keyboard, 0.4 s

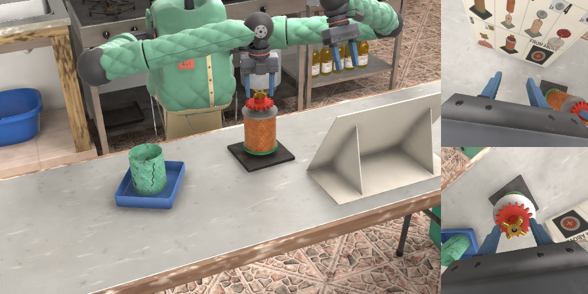R 87 692 1485, 0 100 0, 100 0 5, 61. L 363 634 1535, 18 91 -37, -90 0 -44, 52. Camera 919, -3 51 86, 100 5 0

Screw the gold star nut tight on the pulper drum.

R> a1 r1 x40
